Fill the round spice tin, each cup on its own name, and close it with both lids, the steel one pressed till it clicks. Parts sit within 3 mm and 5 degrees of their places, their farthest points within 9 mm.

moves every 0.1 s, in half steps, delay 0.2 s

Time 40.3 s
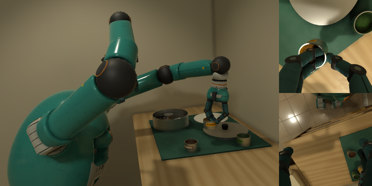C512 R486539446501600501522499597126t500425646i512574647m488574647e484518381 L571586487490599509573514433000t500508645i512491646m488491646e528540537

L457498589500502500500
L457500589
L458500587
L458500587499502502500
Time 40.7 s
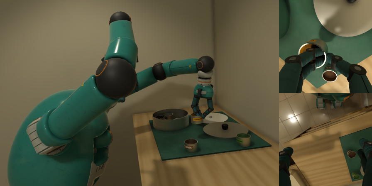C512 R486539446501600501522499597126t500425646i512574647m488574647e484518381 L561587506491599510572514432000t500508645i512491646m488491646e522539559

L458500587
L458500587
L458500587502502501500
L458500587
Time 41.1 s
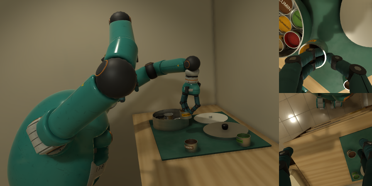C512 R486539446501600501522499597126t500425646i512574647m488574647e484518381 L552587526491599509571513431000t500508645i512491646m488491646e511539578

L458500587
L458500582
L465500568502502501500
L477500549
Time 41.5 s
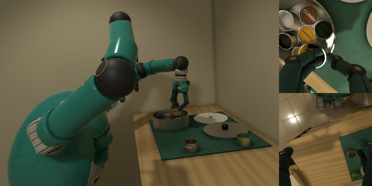C512 R486539446501600501522499597126t500425646i512574647m488574647e484518381 L542587545491599510571513431000t500508645i512491646m488491646e496539592

L489500526
hold
hold
hold
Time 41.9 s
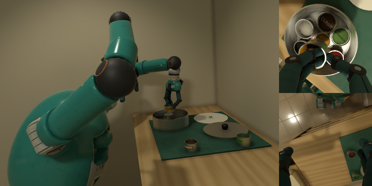C512 R486539446501600501523499597126t500425646i512574647m488574647e484518381 L536587556490599510570514430000t500508645i512491646m488491646e486539598

L503518499t500476486
L503538499
L500556500
L500562500
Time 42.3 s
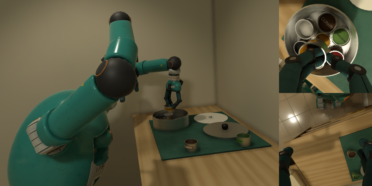C512 R486539446501600501522499597126t500425646i512574647m488574647e484518381 L537588556490599510570514430000t500508645i512491646m488491646e486539598

L500552500
L500538500
L500528500
L500520500
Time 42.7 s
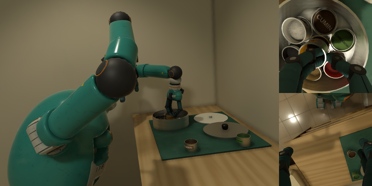C512 R486539446501600501522499597126t500425646i512574647m488574647e484518381 L537601556490599511570515430000t500508645i512491646m488491646e486541599

L501510498
L500504500
hold
hold
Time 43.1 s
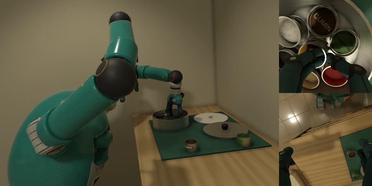C512 R486539446501600501522499597126t500425646i512574647m488574647e484518381 L537605556490599511570514430000t500508645i512491646m488491646e487541599

L500502500t500487494i500510495m500511495
Lt500499500i500501500m500501500
Lt500502500i500499500m500499500
Lt500503500i500498500m500497500
L500502500t500503499i500496500m500496500
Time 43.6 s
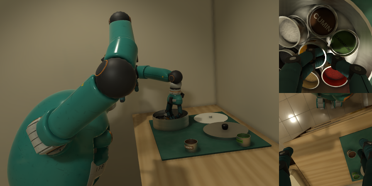C512 R486539446501600501522499597126t500425646i512574647m488574647e484518381 L537605556490599511570514430001t500509645i512491646m488491646e487541599

L500498500
L500490500t500502500i500496500m500496500
L500478500498502499500t500504500i500496500m500496500
L501458498498506499500i500498500
L502442489500510500500t500503500
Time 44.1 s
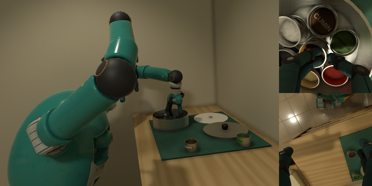C512 R486539446501600501522499597126t500425646i512574647m488574647e484518381 L537605556490599511570514430009t500513645i512487646m488487646e486541599

L504450455500514500500m500499501
L509470421500514500500e554494465
L509488405502514501500t500501500
L510496400502514501500i500499501
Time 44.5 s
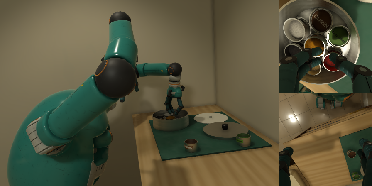C512 R485539446501600501522499597126t500425646i512574647m488574647e484518381 L537594552492599510565513425014t500516645i512485646m488484646e489540597

L508500399499512502500
L510500400497512501500
L510500400498514499500e561496432
L510502400500514500500e556492429
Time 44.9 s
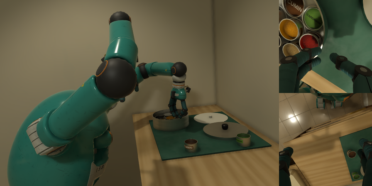C512 R486539446501600501523499597126t500425646i512574647m488574647e484518381 L540593530492599512557515419016t500517645i512484647m488484647e504540586

L508500399500514500500e555500423
L510500400500514500500e550504418
L509502402500514500500e543500416
L509500402498512499500
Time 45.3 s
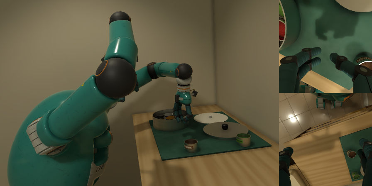C512 R486539446501600501522499597126t500425646i512574647m488574647e484518381 L542592508493599513548514413016t500517645i512484647m488484647e517539569

L510500400498512499500
L511500403498514499500
L508500423498514499500
L505500447500512500500
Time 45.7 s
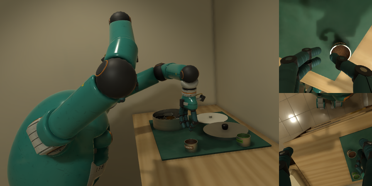C512 R486539446501600501522499597126t500425646i512574647m488574647e484518381 L544593486494599513539514409016t500517645i512484647m488484647e526540549

L502500473500508500500
L501500491
hold
hold
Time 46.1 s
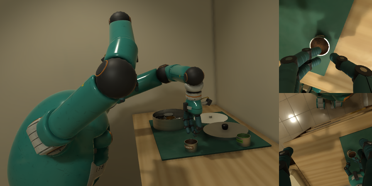C512 R486539446501600501522499597126t500425646i512574647m488574647e484518381 L546593473495599514531515406016t500517645i512484647m488484647e528540537

L502522501
L502544501
L502554501
L499552502t500497501i500505500m500505500
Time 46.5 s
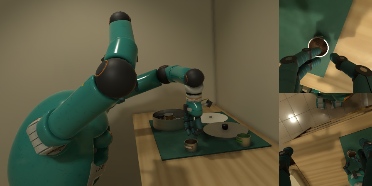C512 R486539446501600501522499597126t500425646i512574647m488574647e484518381 L546596473496599514531514406016t500517645i512484647m488484647e529541537

L499538502t500496501i500506500m500506500
L500522500i500506500
L501512498t500494500i500506500m500506500
L500504500t500494500i500506500m500506500
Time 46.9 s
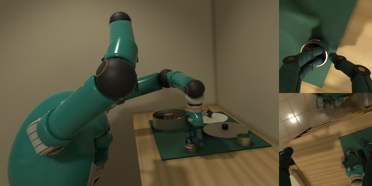C512 R486539446501600501522499597126t500425646i512574647m488574647e484518381 L546605474496599514531514406009t500514646i512488647m488488647e530546537

Lt500494500i500506500m500506500
Lt500495497i500504498m500504498
Lt500485492i500511494m500511494
Lt500476485i500518490m500519490
